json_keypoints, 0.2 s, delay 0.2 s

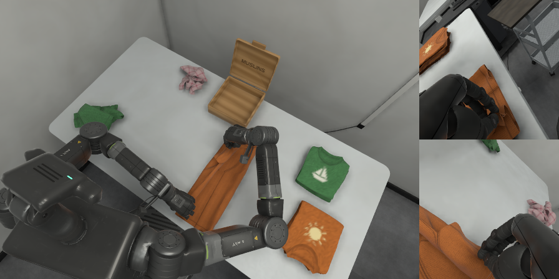R 505 -303 90, 1 0 -100, 30 96 0, 0, tips 15 51 120, 24 52 125, 4 56 126, -13 49 121, -27 50 110. L 204 -187 39, 0 0 -100, 28 96 0, 0, tips 19 -47 121, 23 -60 126, 5 -51 123, -12 -50 122, -28 -52 110. Base. Camera 91 -338 1072, 39 12 -91, 28 -96 -1
{"right": {"points": [503.9, -302.5, 209.6, 501.6, -312.1, 89.6, 507.5, -293.0, 89.6], "thumb": [15.1, 51.4, 120.1], "index": [24.0, 51.6, 124.7], "middle": [4.4, 56.3, 126.1], "ring": [-12.6, 49.0, 121.5], "little": [-27.4, 50.4, 109.5]}, "left": {"points": [204.0, -187.4, 159.5, 207.1, -177.4, 39.5, 201.5, -196.6, 39.4], "thumb": [18.6, -46.7, 121.2], "index": [23.4, -59.6, 126.1], "middle": [4.5, -50.9, 123.0], "ring": [-12.2, -50.1, 121.8], "little": [-27.7, -52.0, 109.5]}, "base": [0.0, 0.0, 0.000]}

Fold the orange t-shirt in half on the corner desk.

{"right": {"points": [514.5, -280.0, 203.8, 512.2, -289.5, 83.8, 518.1, -270.4, 83.8], "thumb": [18.4, 69.4, 110.1], "index": [20.0, 37.8, 118.2], "middle": [4.8, 45.4, 121.0], "ring": [-12.6, 48.9, 121.5], "little": [-27.3, 50.4, 109.5]}, "left": {"points": [205.4, -185.1, 159.8, 208.5, -175.1, 39.8, 202.8, -194.3, 39.7], "thumb": [19.6, -68.7, 109.2], "index": [20.0, -39.9, 118.1], "middle": [4.8, -47.2, 120.9], "ring": [-12.2, -50.0, 121.8], "little": [-27.5, -52.4, 109.5]}, "base": [0.1, 0.0, 0.000]}
